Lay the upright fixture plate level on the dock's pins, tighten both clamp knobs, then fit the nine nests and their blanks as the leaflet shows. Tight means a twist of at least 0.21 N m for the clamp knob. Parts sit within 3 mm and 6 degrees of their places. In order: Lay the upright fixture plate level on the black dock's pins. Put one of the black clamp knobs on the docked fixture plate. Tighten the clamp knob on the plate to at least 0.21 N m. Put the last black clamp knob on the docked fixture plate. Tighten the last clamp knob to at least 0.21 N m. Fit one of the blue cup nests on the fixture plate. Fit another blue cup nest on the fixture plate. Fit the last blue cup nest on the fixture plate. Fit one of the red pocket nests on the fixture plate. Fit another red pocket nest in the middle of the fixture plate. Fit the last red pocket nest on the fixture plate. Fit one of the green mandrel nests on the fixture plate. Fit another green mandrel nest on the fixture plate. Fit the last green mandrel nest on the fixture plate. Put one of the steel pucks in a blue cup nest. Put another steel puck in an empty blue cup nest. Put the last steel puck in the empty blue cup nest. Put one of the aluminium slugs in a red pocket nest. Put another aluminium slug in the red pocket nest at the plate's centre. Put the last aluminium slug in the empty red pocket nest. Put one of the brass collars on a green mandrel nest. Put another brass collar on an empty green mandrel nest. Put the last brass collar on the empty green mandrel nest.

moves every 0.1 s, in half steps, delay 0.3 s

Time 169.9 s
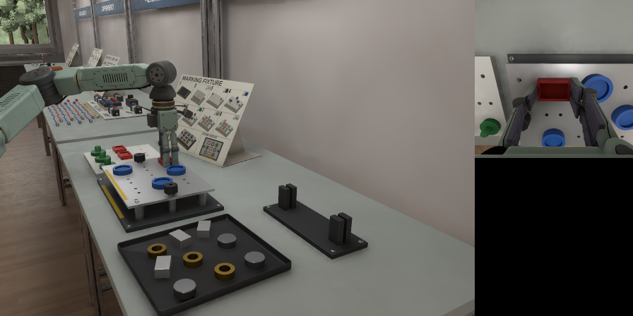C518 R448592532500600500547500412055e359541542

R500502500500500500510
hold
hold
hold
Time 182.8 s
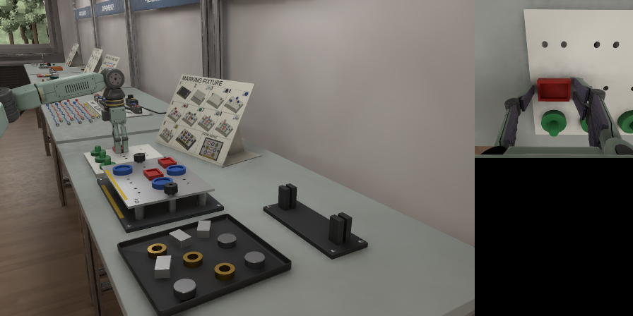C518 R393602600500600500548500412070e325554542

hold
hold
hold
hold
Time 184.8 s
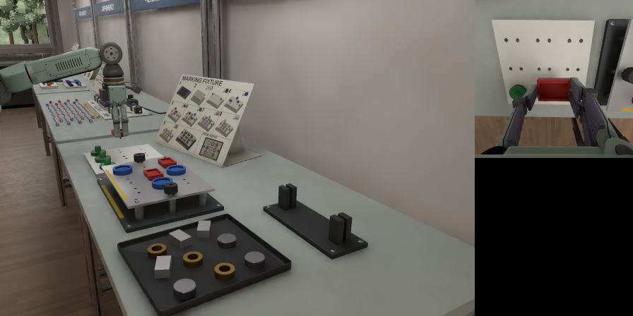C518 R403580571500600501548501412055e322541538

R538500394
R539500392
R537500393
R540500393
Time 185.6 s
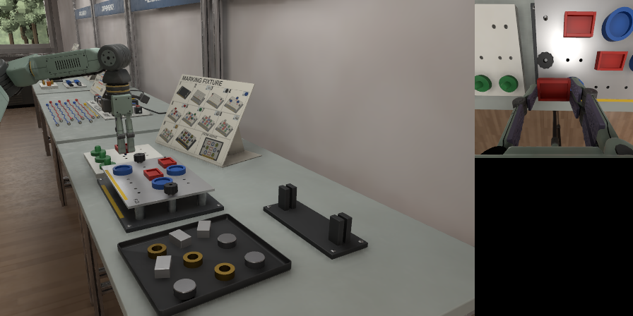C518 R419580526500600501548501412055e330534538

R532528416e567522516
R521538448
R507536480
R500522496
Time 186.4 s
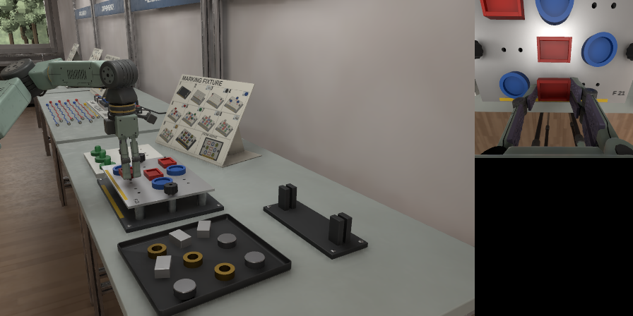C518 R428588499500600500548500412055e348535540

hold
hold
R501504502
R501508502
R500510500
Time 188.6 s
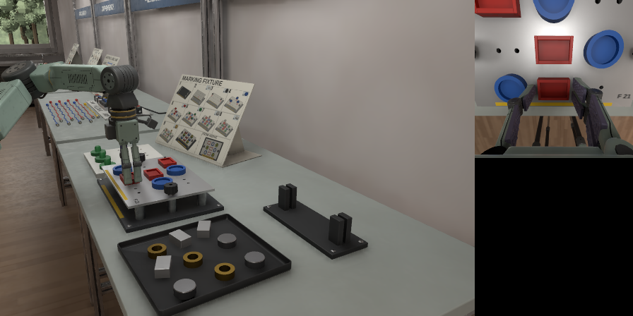C518 R428590500500600500547500412065e348536541

R450480585
R445496592
R444500595
R444502595e434514485
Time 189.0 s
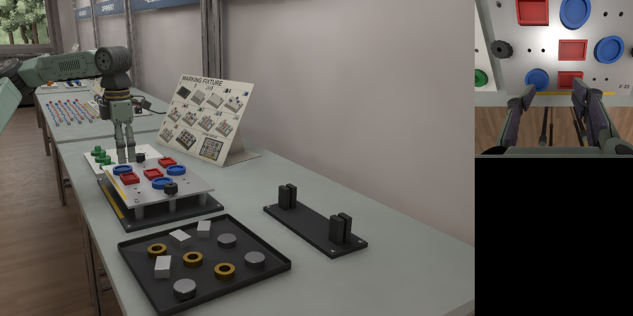C518 R422580510500600500547500412065e340534540

R444502595e436498477
R443500596e443500478
R443500596e454514485
R447512589e459504482
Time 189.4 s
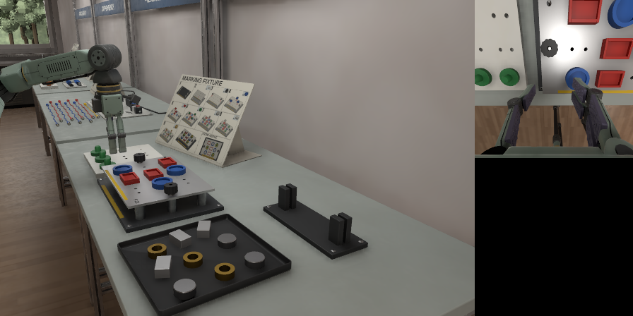C518 R409580533500600499547499412065e321539537

R455532575e466494481
R467544554e475506489
R485544525
R498532508
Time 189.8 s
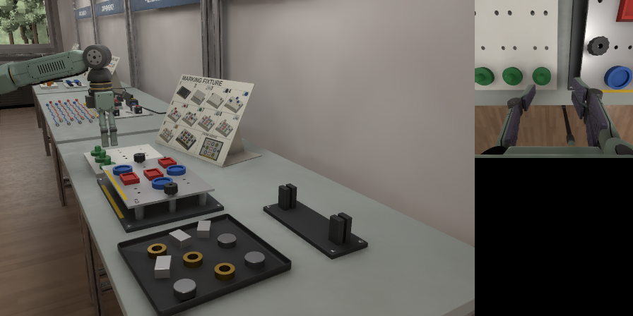C518 R398583552500600499547499412065e311540533

R500514500
hold
hold
hold
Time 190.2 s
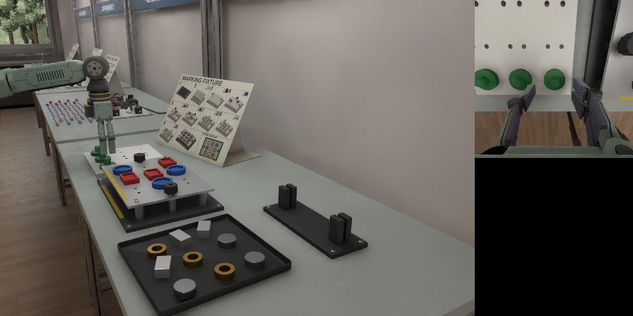C518 R396589555500600500547500412065e309543533

R502516499500498500500
R502534499
R502544499
R500546500
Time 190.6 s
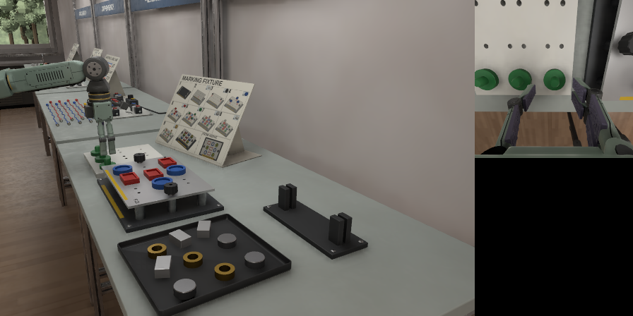C518 R395591555500600500548500412065e309544533

R500540500
R500528500
R500514500
hold
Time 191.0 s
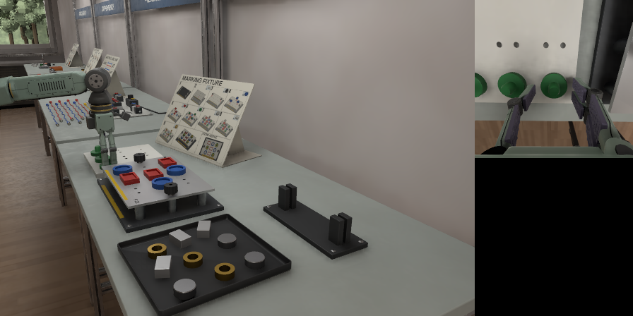C518 R396600555500600500548500412065e308548534

hold
R500500500500500500475
hold
hold
hold
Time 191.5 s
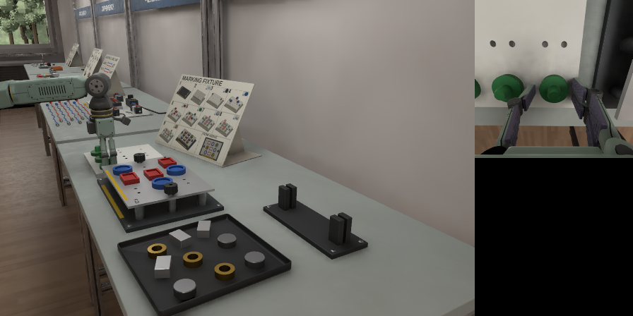C518 R396602555500600500548500412065e308549534

hold
hold
hold
hold
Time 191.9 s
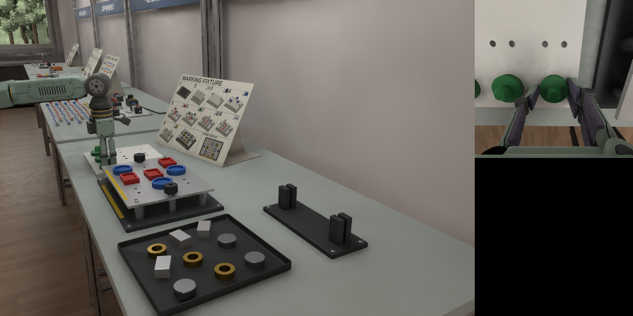C518 R396602555500600500548500412050e308549534

hold
hold
R500478500
R500450500
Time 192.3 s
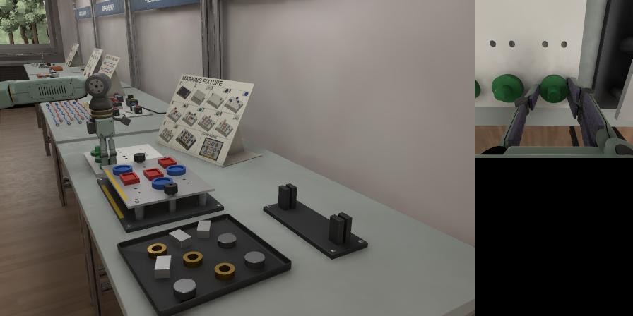C518 R396602555500600500548500412050e308549534

R503422498
R513410490
R537420472
R561446450
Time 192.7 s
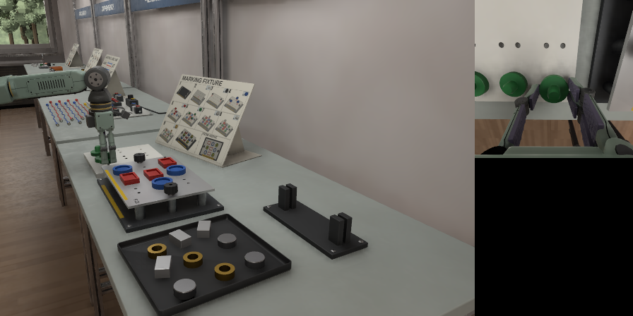C518 R396593555500600500548500412050e309544533

R578472439
R583492436
R585500435
R585500435
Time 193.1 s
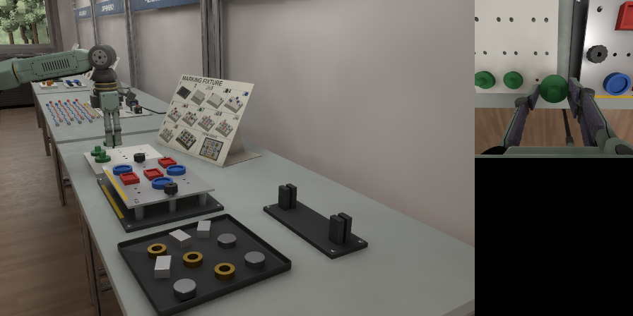C518 R405580547500600500548500412050e316537534

R582500434
R584500433e585490511
R586500434e595514516
R586500434e598518513
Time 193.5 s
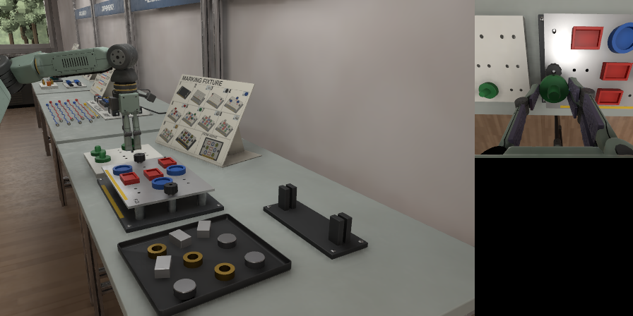C518 R423580533499600500548501412050e332532537

R585500432
R582500434
R584498433
R581502437
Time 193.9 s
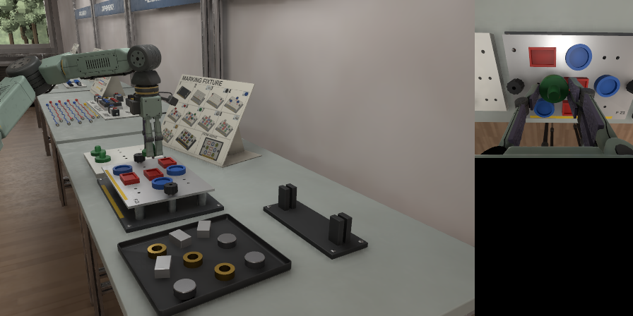C518 R442580519499600500548500412050e353533539

R578514439e587508479
R568528449e580538490
R540538470e549546501
R513536490
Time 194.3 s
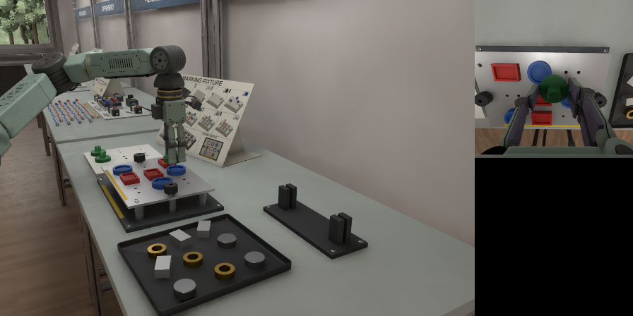C518 R461581503499600500548500412050e378531534

R500522500
hold
hold
R500500500
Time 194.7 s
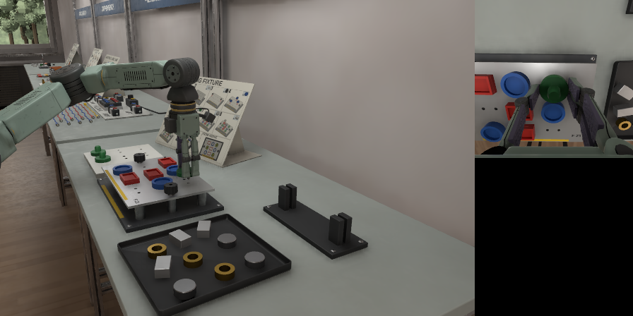C518 R466588499500600500548500412050e385537534

hold
R500504500
R499508503
R499510503
R500510500
R500510500
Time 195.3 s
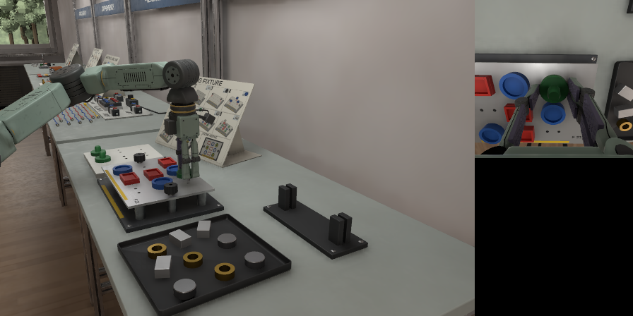C518 R466588499500600500548500412050e384538535

R500510500
R500510500
R500508500
R500504500
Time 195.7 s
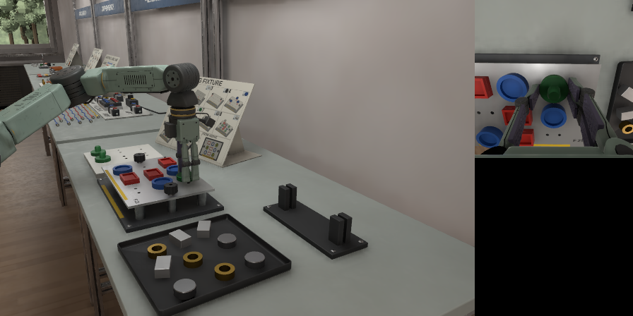C518 R466590499500600500548500412050e384539535

hold
hold
R500502500500500500515
R500502500500500500511
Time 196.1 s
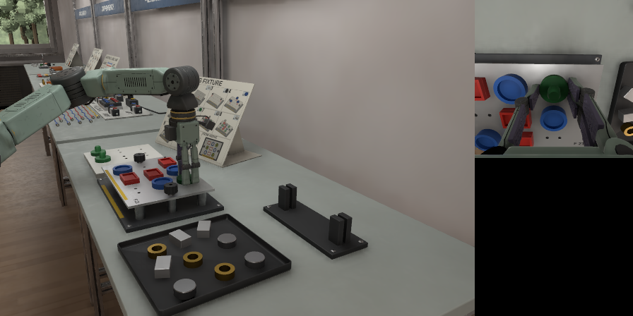C518 R466592499500600500548500412050e384539535

hold
hold
hold
hold
R500486500
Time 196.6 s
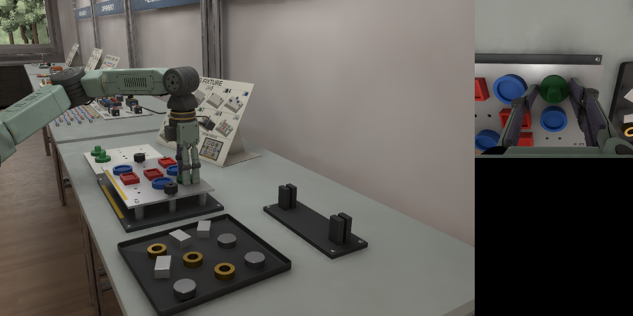C518 R466592499500600500548500412061e384539535

R500464500
R488446512
R467444531
R444456551
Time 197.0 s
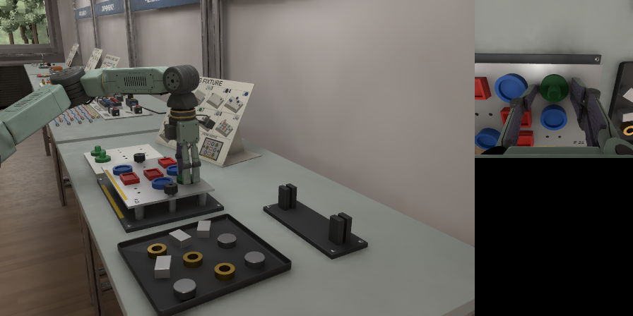C518 R466590499500600500548500412061e384539535

R429480565
R422494573498500501505
R422500573
R419502575501500502500
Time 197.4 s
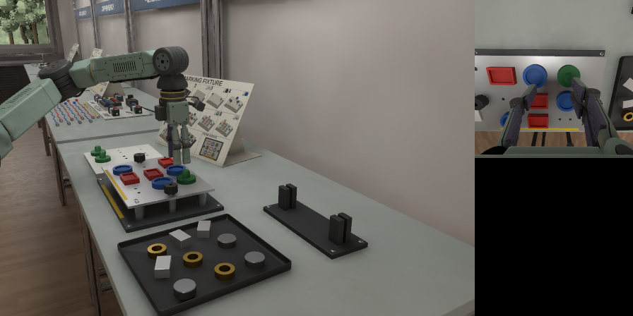C518 R455580509500600500548500412061e371535538

R421502571
R421500571e416520507
R421500571
R421500571
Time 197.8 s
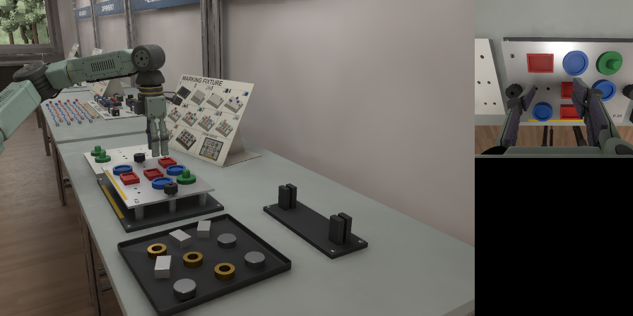C518 R441580523500600500548500412066e356537541

R420500574e419502487
R422500573e422486478
R421500571e430492479
R419500572
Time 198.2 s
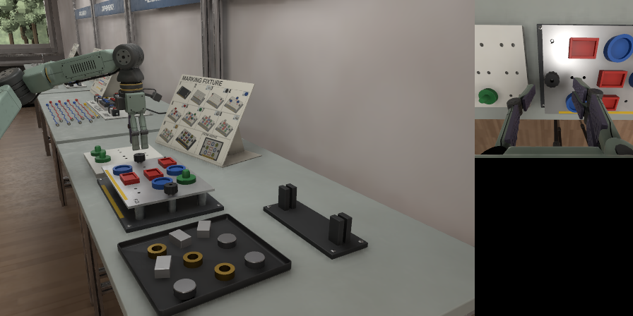C518 R421580541500600500548500412066e333541541

R420500574
R422500573e447498477
R421500571e451482471
R427512566e459494478
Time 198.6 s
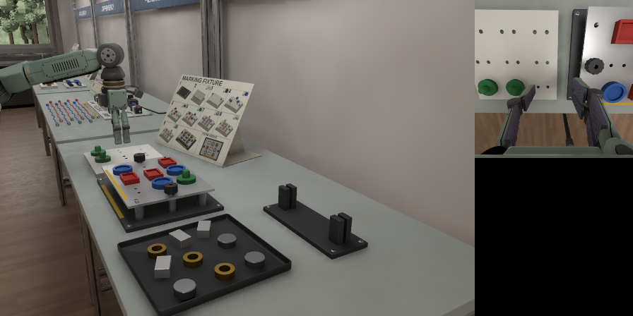C518 R404580556500600500548500412066e319542537

R435532559
R455546542
R481542518
R495530503
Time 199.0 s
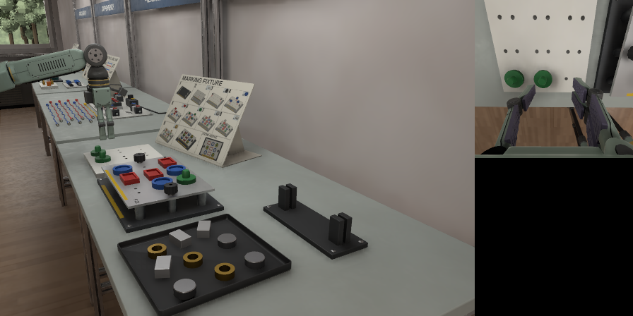C518 R390582569500600500548500412066e311540533

R502514499
hold
hold
R500500500
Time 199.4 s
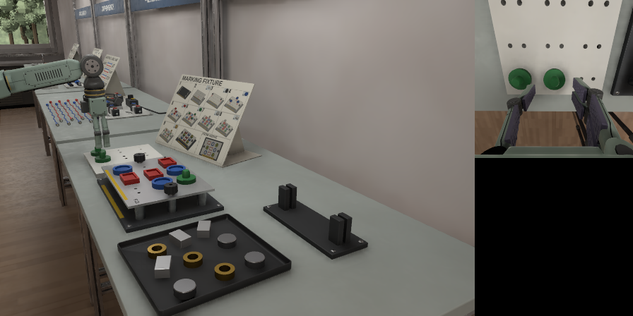C518 R386590573500600500548500412066e307545532

R500508500
R500526500
R500540500
R500546500
R500542500
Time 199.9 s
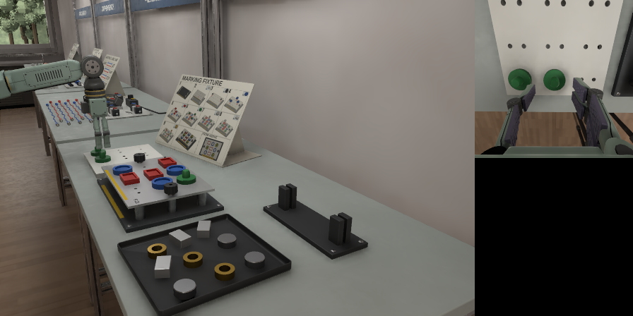C518 R386590573500600500548500412066e307545532

R499534498
R500522500
hold
hold
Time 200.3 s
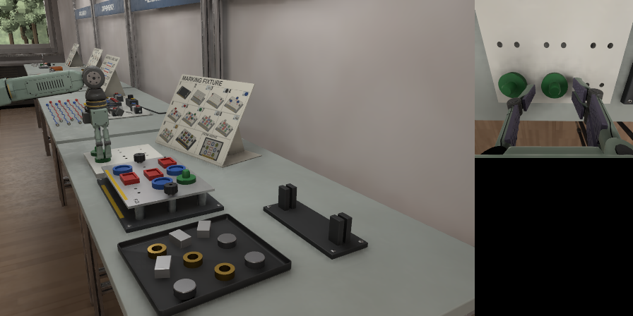C518 R386599573500600500548500412066e306549533

R500500500500500500474
hold
hold
hold
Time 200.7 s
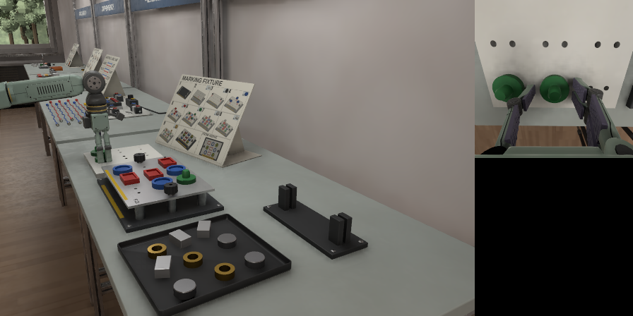C518 R386602573500600500548500412066e306551533

hold
hold
hold
hold
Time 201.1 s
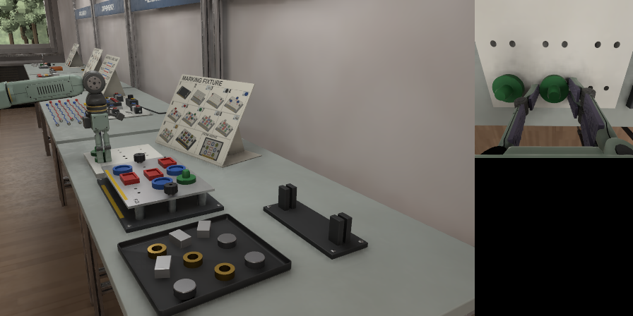C518 R386602573500600500548500412051e306551533

hold
hold
R500476500
R501450497
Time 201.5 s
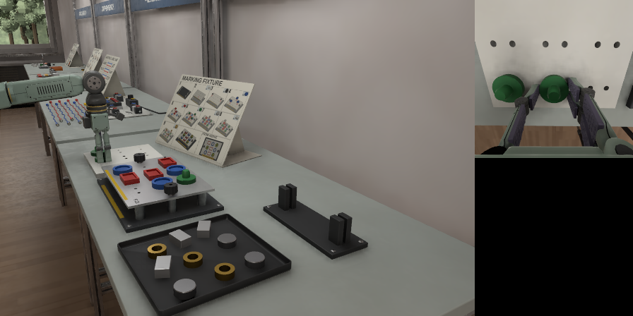C518 R386602573500600500548500412050e306551533

R504422495
R514408487
R534422466
R556448444
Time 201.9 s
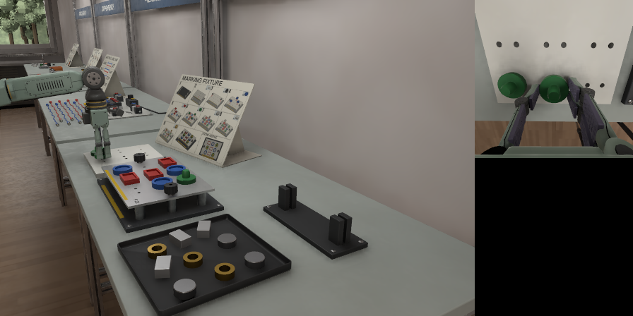C518 R386597573500600500548500412050e306548532

R568474430
R576492423
R576502423
R576500423
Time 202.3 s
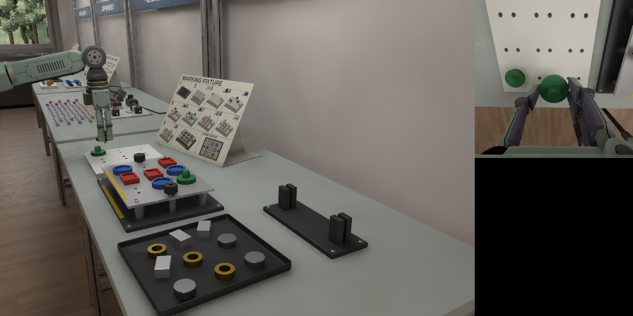C518 R395580564500600500548500412050e313538533

R577500422
R577500422
R577500422
R576502423
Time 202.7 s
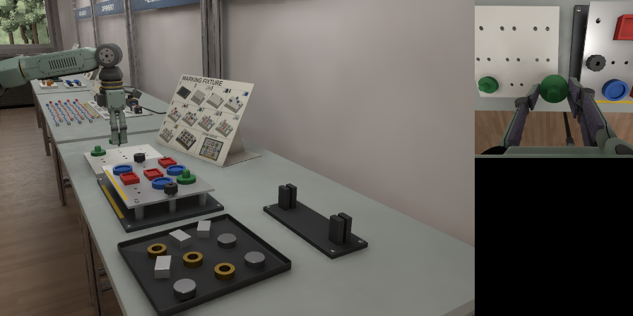C518 R409580550499600500548501412050e321535535

R568514430e567500512
R560528440e564534523
R536538463e541544522
R514536487
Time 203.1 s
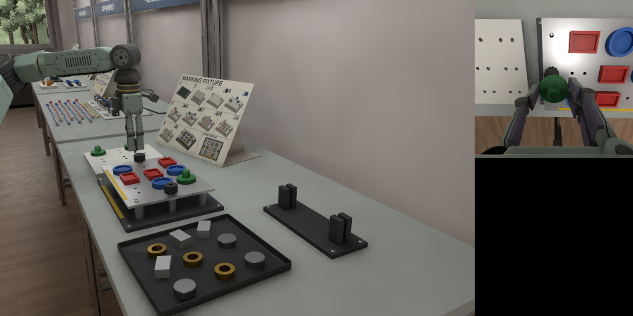C518 R427580531499600500548501412050e340531538

R502522499499500498500
hold
hold
hold
